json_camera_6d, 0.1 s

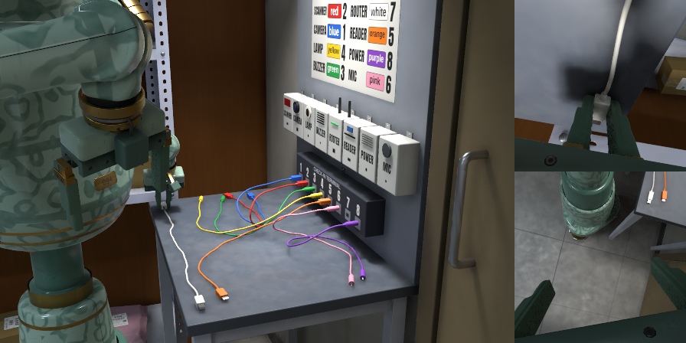R -173 34 668, -10 79 60, 71 -36 60, 110. L -277 96 1581, -11 78 62, -96 8 -28, 16. Base. Camera 1394, -2 -95 -30
{"right": {"position": [-0.173, 0.034, 0.668], "rotation": [-0.693, -0.490, 0.529, 0.714, -0.362, 0.600], "gripper": 0.110}, "left": {"position": [-0.277, 0.096, 1.581], "rotation": [0.269, 0.621, -0.736, -0.957, 0.085, -0.277], "gripper": 0.016}, "base": [0.000, 0.000, 0.000]}

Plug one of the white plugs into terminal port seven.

{"right": {"position": [-0.173, 0.034, 0.668], "rotation": [-0.693, -0.489, 0.530, 0.714, -0.361, 0.600], "gripper": 0.110}, "left": {"position": [-0.278, 0.097, 1.582], "rotation": [0.269, 0.620, -0.737, -0.957, 0.084, -0.278], "gripper": 0.000}, "base": [0.000, 0.000, 0.000]}
